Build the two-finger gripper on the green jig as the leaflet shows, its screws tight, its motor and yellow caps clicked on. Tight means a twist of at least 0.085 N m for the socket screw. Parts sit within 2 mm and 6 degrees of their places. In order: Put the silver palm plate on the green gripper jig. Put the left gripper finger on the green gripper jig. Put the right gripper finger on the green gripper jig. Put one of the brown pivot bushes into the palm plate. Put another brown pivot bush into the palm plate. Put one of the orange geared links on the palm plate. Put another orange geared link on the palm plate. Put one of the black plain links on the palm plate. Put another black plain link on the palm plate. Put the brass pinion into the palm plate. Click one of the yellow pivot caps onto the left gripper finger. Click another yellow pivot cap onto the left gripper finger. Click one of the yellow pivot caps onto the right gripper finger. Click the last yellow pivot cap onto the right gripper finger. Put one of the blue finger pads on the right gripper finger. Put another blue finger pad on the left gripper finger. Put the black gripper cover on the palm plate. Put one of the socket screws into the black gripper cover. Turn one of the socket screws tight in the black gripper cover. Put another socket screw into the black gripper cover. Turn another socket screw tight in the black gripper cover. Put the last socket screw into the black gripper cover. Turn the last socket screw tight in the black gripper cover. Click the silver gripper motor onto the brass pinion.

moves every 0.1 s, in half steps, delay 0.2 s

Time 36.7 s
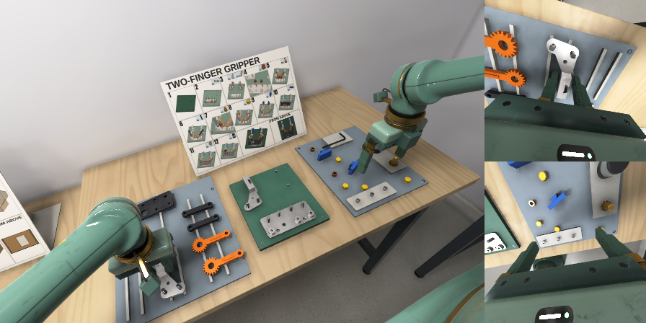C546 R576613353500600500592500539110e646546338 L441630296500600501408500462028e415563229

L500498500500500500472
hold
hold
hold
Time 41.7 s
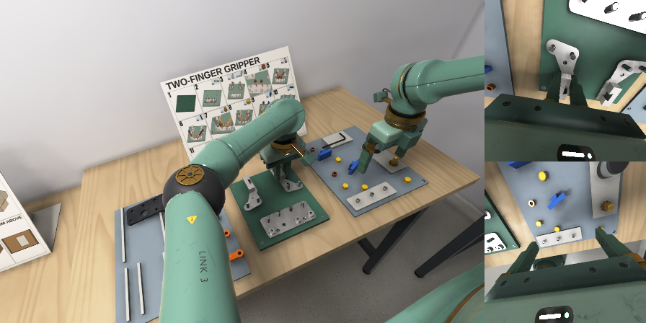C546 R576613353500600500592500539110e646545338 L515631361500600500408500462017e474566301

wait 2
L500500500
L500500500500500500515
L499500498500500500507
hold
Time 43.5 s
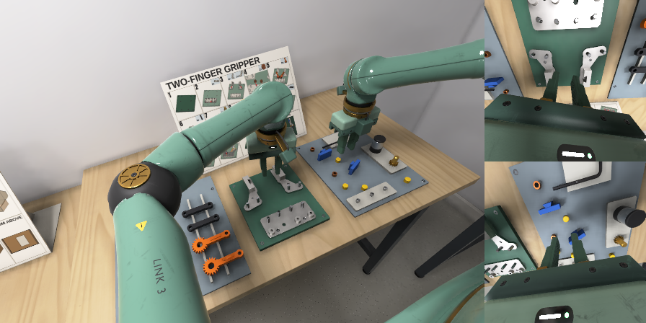C546 R558619374501600499592500539024e627547347 L504616351500600501400500495024e460558297

R446532565 L416524415496580502500
R459532547 L416524415496580502500
R476528527 L416524415496580502500
R491522510 L420522420498576501500
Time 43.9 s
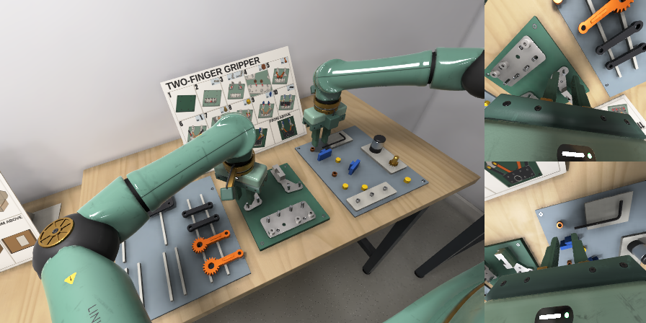C546 R545626389501600499592500539024e607554351 L486621333500600501414500551024e439565282

R500514504 L429522427498566501500
L444520441496554502500e466530432
R500500500 L466520464496534502500e481524458
L484522483498516501500
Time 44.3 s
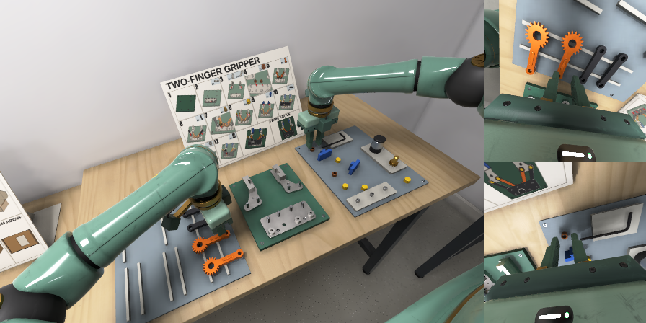C546 R543630391500600500592500539024e602558352 L470625318501600501451499587024e425571263

L493512494500506500500
L498504496
hold
hold
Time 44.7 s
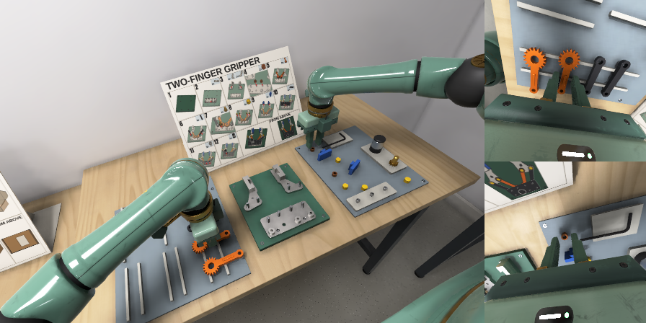C546 R543630391500600500592500539024e602558352 L467628314501600500462500592024e422575257

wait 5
R501498497
hold
hold
R500498500
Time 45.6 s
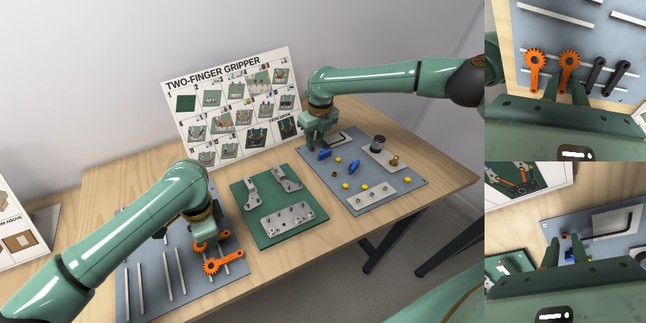C546 R543630391500600500592500539024e602558352 L467628314501600500462500592024e422575257

hold
R499500498
R499510498502498499500
R498520496503498501500
R499522498
R500518500
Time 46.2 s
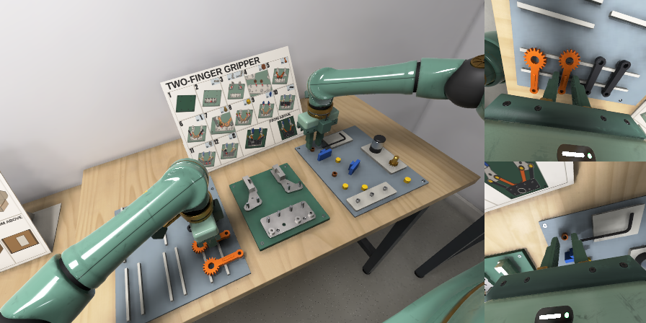C546 R543631391500600501592499540024e602559352 L467628314501600500462500592024e422575257

R500510500
hold
hold
R501500497500500500476
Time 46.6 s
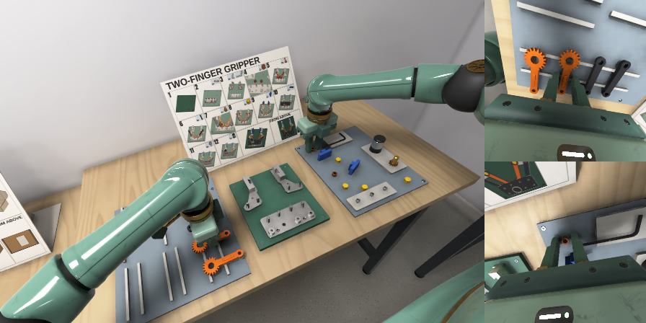C546 R543635391500600501592500540024e602561352 L467628314501600500462500592024e422575257

hold
hold
R500498500
hold
R500490500
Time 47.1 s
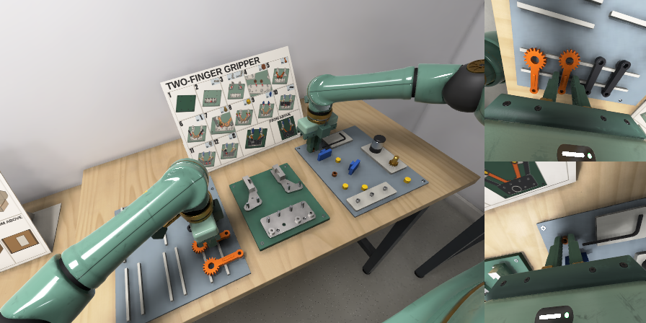C546 R543635391500600501592500540013e602561352 L467628314501600500462500592024e422575257

R499482498
R499478498
R502482499
R502490499
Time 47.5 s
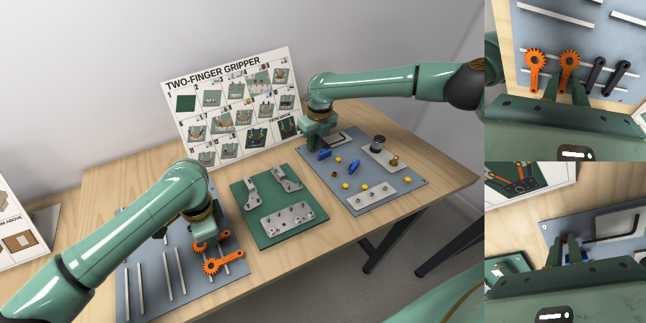C546 R543633391500600501592500540013e602560352 L467628314501600500462500592024e422575257

R500496500
hold
hold
R496490491e500488500
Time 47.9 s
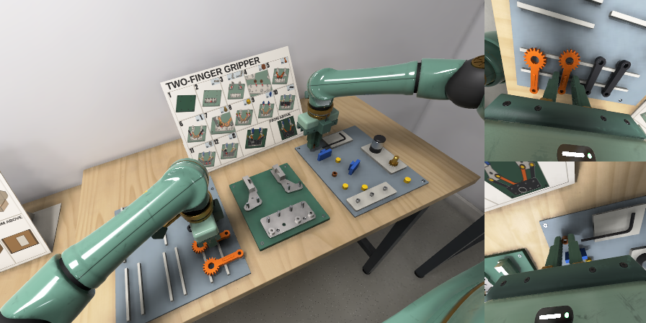C546 R543631391500600501592500540013e602559352 L467628314501600500462500592024e422575257

R492482480e500480500
R478482455
R463486431
R451488412
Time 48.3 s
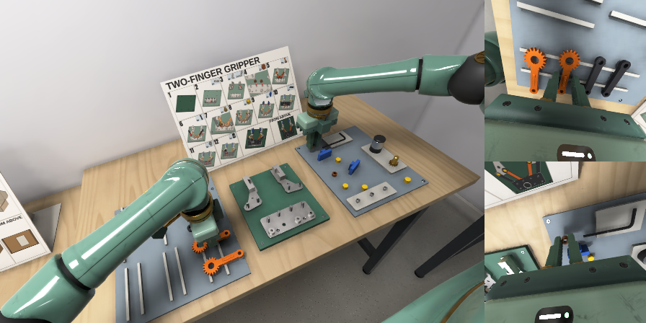C546 R541628388500600501592500539013e603557352 L467628314501600500462500592024e422575257

R445486401
R443486396
R443486398
R443486398
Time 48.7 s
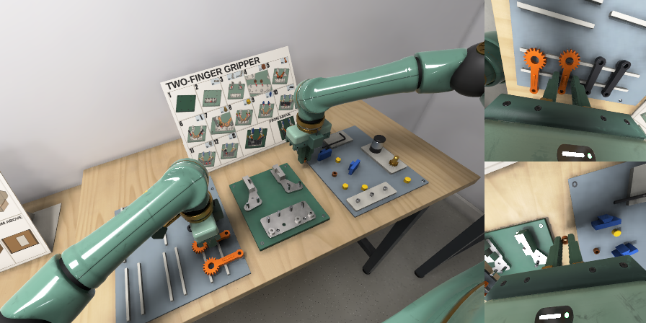C546 R531626369500600502592500540013e600552351 L467628314501600500462500592024e422575257

R443486398
R443486398
R444488400
R452494414
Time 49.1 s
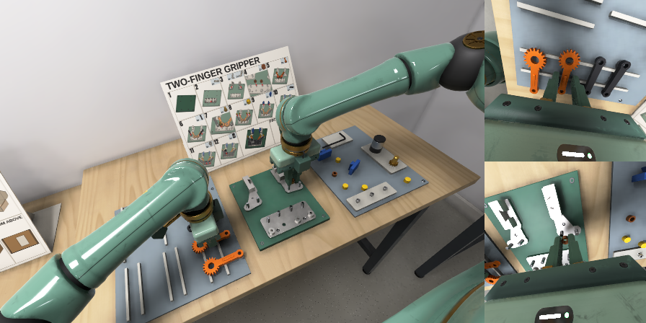C546 R519623347500600501592499539013e590547349 L467628314501600500462500592024e422575257

R463502431
R479512459
R491518482
R498512494
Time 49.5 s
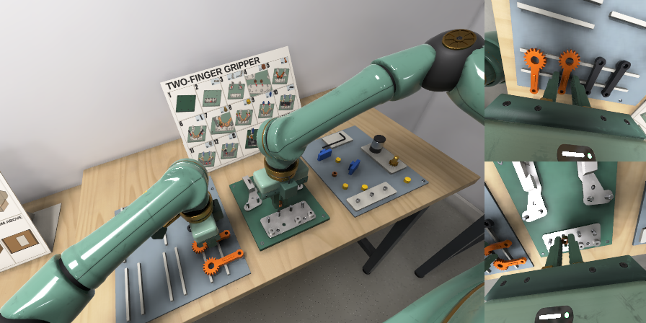C546 R509623330500600501592499540013e578544345 L467628314501600500462500592024e422575257

hold
hold
hold
hold
hold
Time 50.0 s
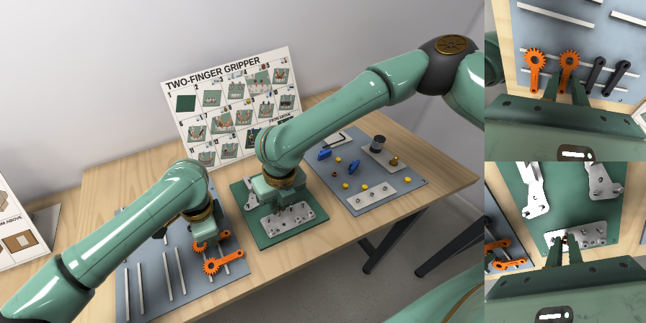C546 R509625329500600501592500540013e576545345 L467628314501600500462500592024e422575257

hold
R503508501
R504516500499502498500
hold
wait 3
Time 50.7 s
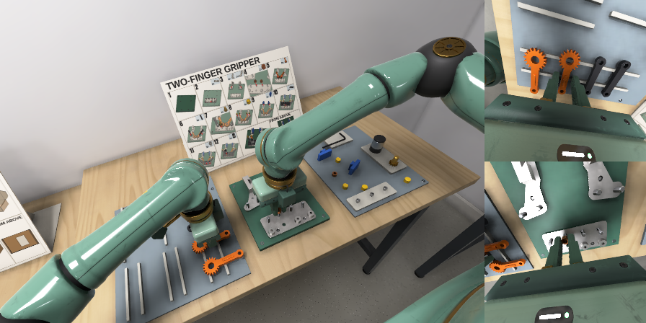C546 R509627329501600500592499539013e575547345 L467628314501600500462500592024e422575257

R501510502
R501518502
R501522502
R501520502
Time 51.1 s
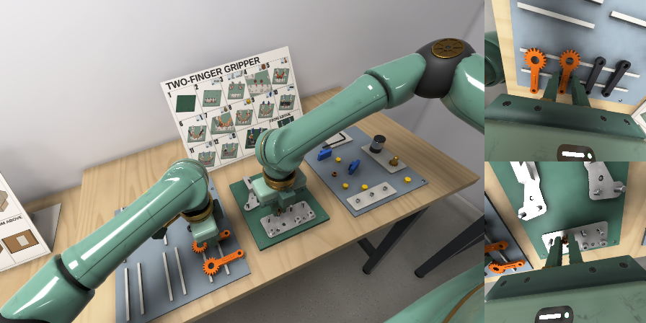C546 R509628329501600500592499539013e575547345 L467628314501600500462500592024e422575257

R501512502
hold
hold
R501502502
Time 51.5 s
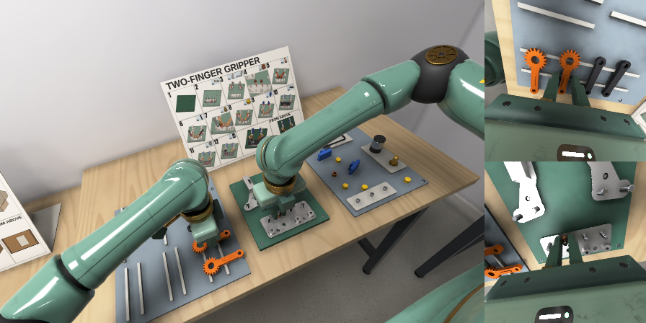C546 R509631329500600500592500539013e575549345 L467628314501600500462500592024e422575257

R501500502500500500514
R501500502500500500507
hold
hold
R501494497
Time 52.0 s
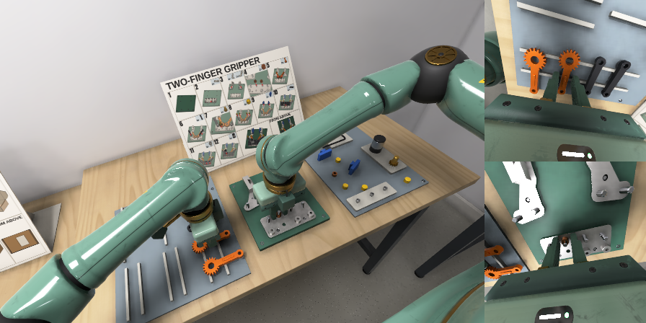C546 R509631329500600500592500539020e575550345 L467628314501600500462500592024e422575257

R501480497
R500462500
R502442499
R508432503
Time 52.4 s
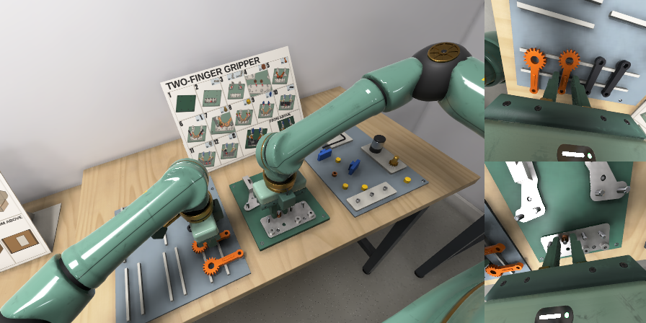C546 R509629329500600500592499539020e575548345 L467628314501600500462500592024e422575257

R527448519
R552472537500500500504
R574498554
R589516565
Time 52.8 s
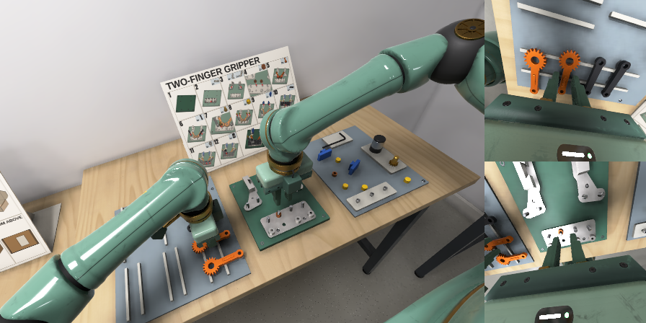C546 R513617332500600501592500539023e580541345 L467628314501600500462500592024e422575257

R594528568
R594530568
R592532568
R590530567
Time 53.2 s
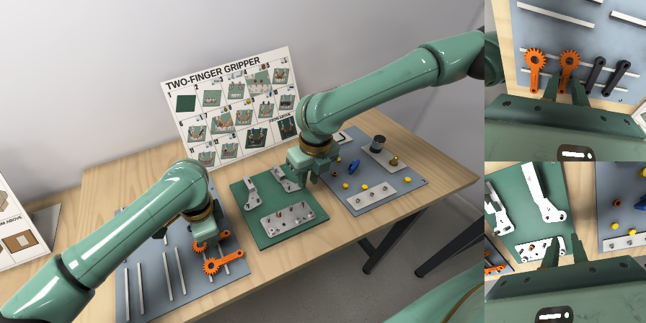C546 R532621346500600500592500539024e599543350 L467628314501600500462500592024e422575257

R579528556
R566526545
R540524529
R519520514
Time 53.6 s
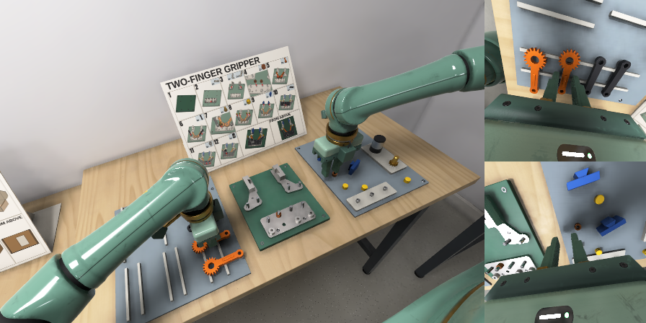C546 R549627359500600500592500539024e617549350 L467628314501600500462500592024e422575257

R506510504502498499500
hold
R501500497500500500500
hold
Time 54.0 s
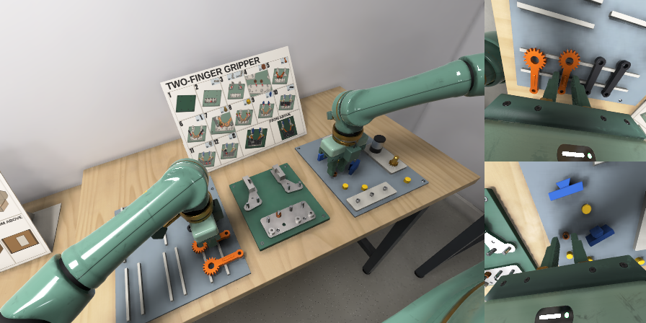C546 R553631362500600501592500540024e621552349 L467628314501600500461500592024e422575257

hold
R500498500
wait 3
R501508502
R502516504
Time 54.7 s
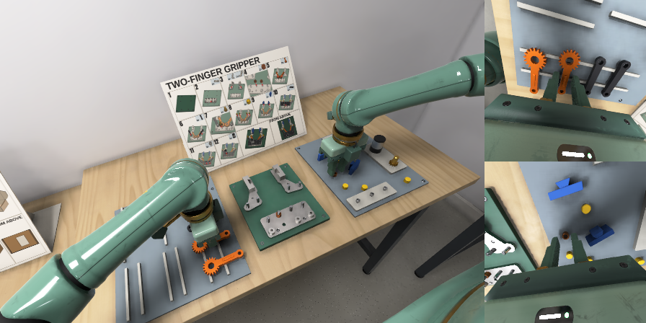C546 R553631362500600500592500539024e621552349 L467628314501600500462500592024e422575257

R501518502
R500514500
R500508500
hold
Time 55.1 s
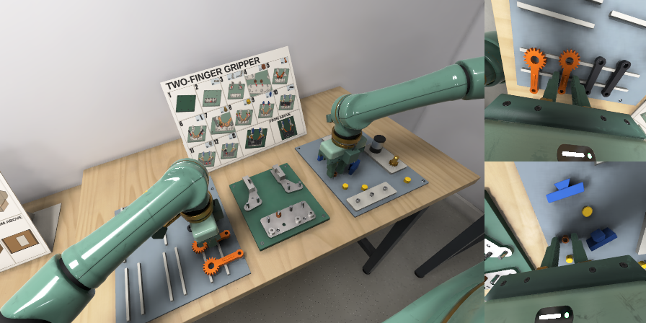C546 R553634363500600500592500539024e621554350 L467628314501600500462500592024e422575257

hold
R499498498500500500476
hold
hold
R502500499
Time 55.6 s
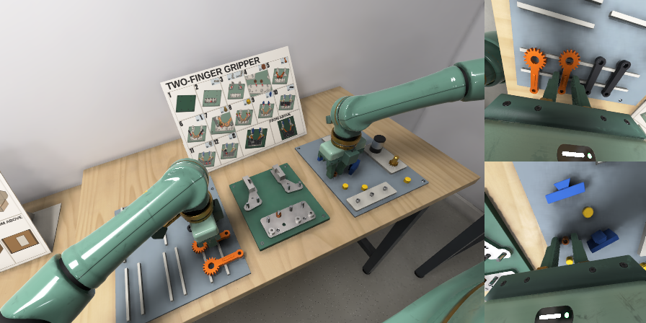C546 R553635363500600500592500539018e621555350 L467628314501600500462500592024e422575257

R502498499
R502490499
R500482500
R499480498
R499482498
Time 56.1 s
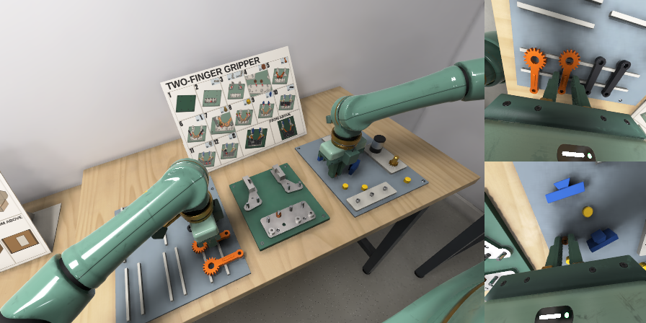C546 R554634363500600500592500539013e621554350 L467628314501600500462500592024e422575257

hold
hold
hold
R493490494
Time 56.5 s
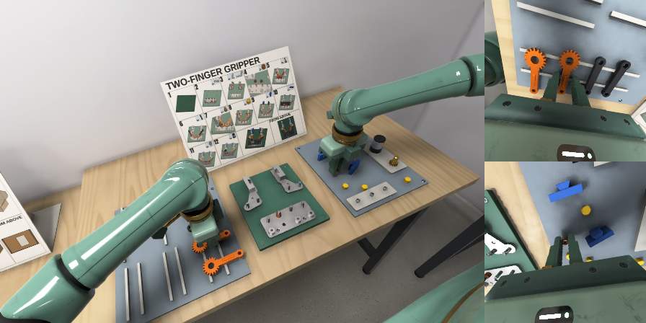C546 R553631363500600500592500539013e621552349 L467628314501600500462500592024e422575257

R483480485
R460480466
R438482448
R418482432
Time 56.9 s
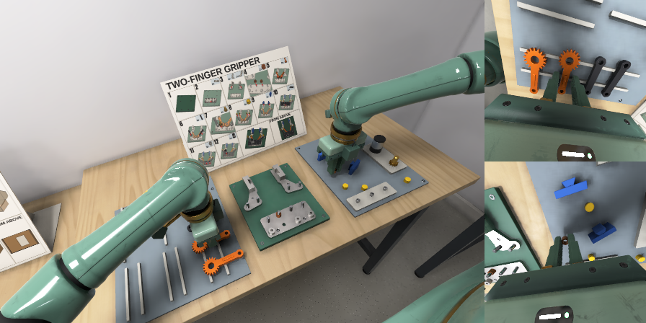C546 R551628361500600500592500539013e620551350 L467628314501600500462500592024e422575257

R412482426
R408480423
R411480424
R421488433
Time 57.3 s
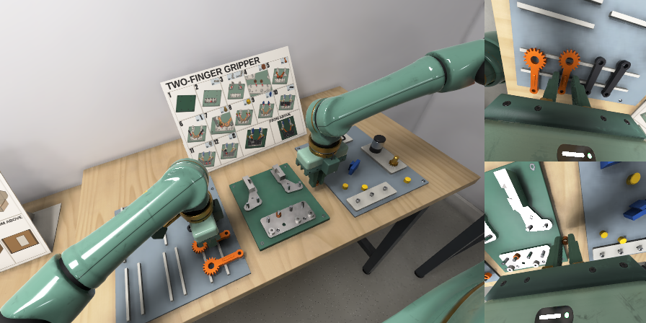C546 R534625347501600501592499539013e605547351 L467628314501600500462500592024e422575257

R440498447
R463508467
R483516485
R496514495
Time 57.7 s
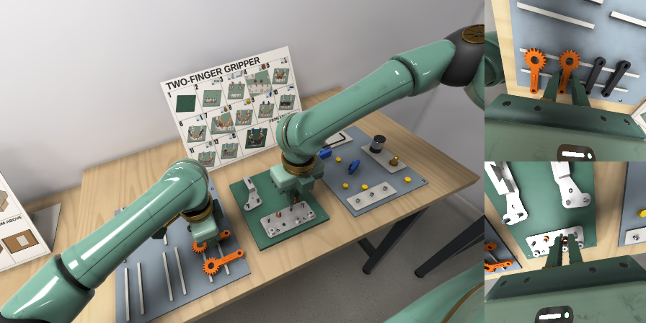C546 R518623334501600501592499539013e587544348 L467628314501600500462500592024e422575257

hold
hold
hold
hold
hold
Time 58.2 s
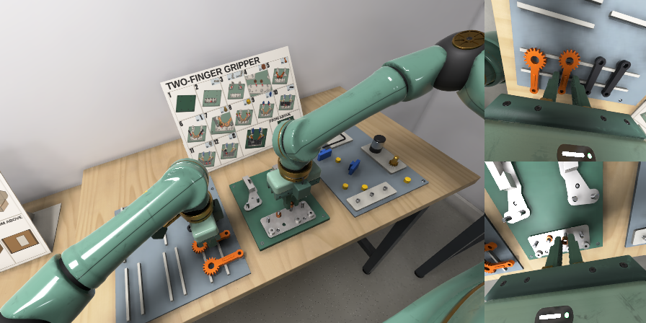C546 R517625333500600500592500539013e584546348 L467628314501600500462500592024e422575257

hold
R502504499
R502510499
R502510499
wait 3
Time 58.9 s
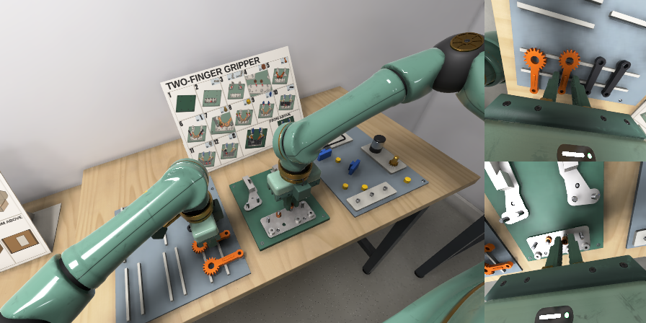C546 R517627333500600500592500539013e584547348 L467628314501600500462500592024e422575257

R500508500
R500516500
R500520500
R500518500
R500512500
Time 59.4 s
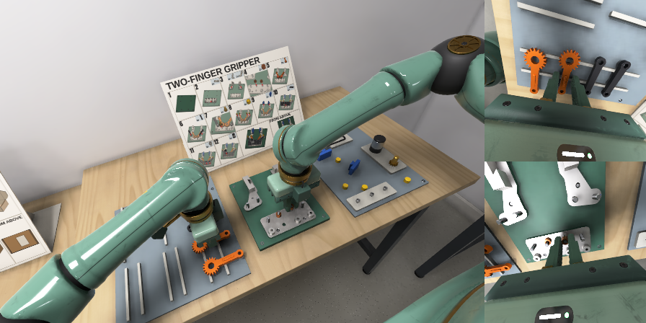C546 R517629333500600500592500539013e584548348 L467628314501600500462500592024e422575257

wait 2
R502500499
R500498500500500500514
R500498500500500500507
hold
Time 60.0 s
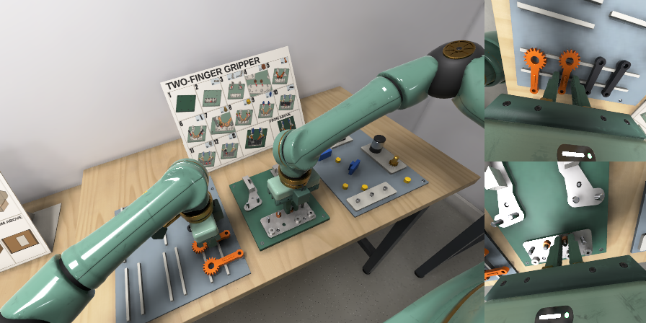C546 R517631333500600500592500539013e583550348 L467628314501600500462500592024e422575257

hold
hold
hold
R502496499
R502480499
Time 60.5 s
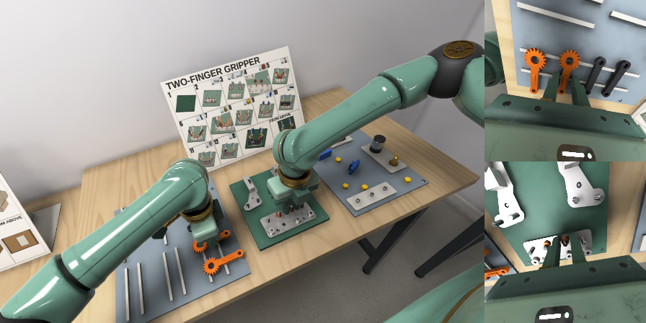C546 R517631333500600500592500539020e583550348 L467628314501600500462500592024e422575257

R502460499
R504440500
R512430504500500500503
R541440516
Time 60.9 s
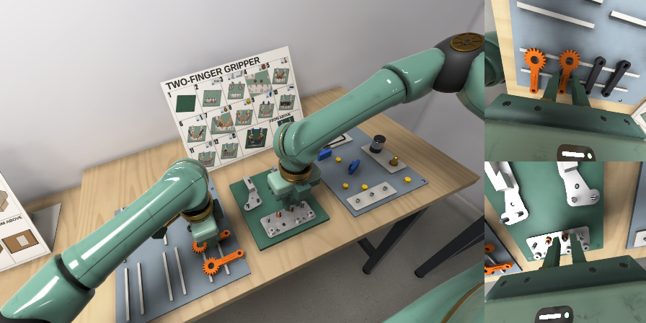C546 R518626333500600500592500539020e584547348 L467628314501600500462500592024e422575257

R573460531
R597482543
R611498550
R615506550
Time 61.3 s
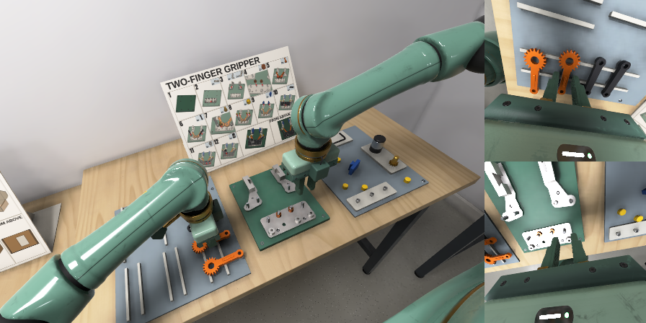C546 R528615338500600501592500539023e595539348 L467628314501600500462500592024e422575257

R615508550
R615510550
R618510551
R617510550
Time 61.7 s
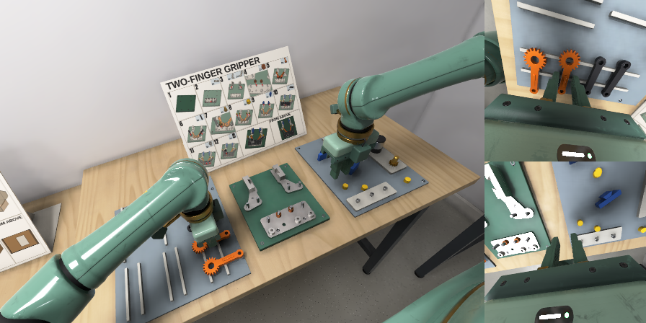C546 R552615349499600500592501539023e620541348 L467628314501600500462500592024e422575257

R617510550
R618510551
R615510550
R602516543
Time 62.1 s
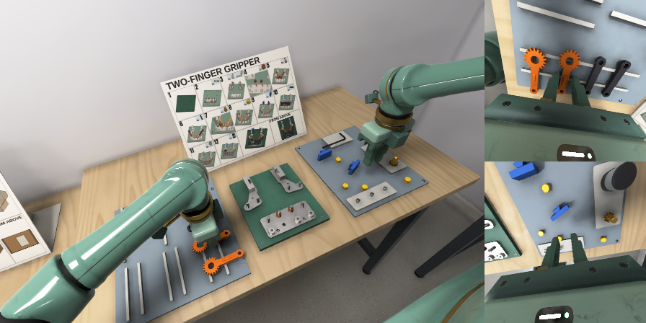C546 R576617359499600500592501539023e643547340 L467628314501600500462500592024e422575257

R581522534
R549526521
R523524510
R508514503
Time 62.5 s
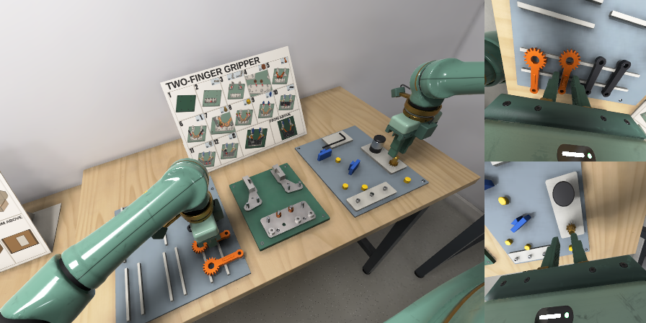C546 R596621368500600500592500539023e657553331 L467628314501600500462500592024e422575257

hold
hold
hold
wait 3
L500508500
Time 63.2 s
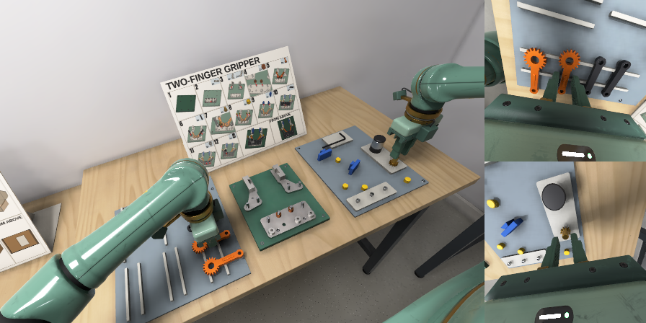C546 R597623369500600500592500539023e658554330 L467628314501600500462500592024e422575257

L501516502
L501518502499498498500
L500514500
L500508500500500500500
hold
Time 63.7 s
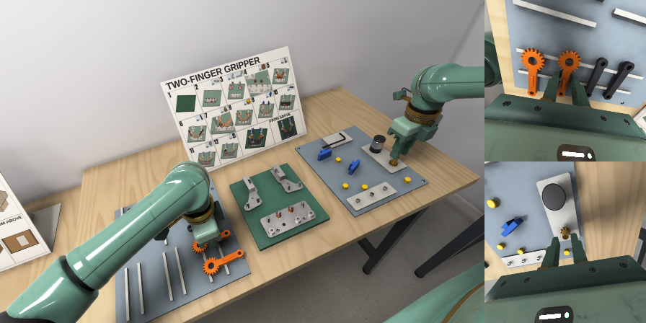C546 R597623369500600500592500539023e658554330 L467631315501600500461500592024e423577257

hold
L501498497500500500476
hold
hold
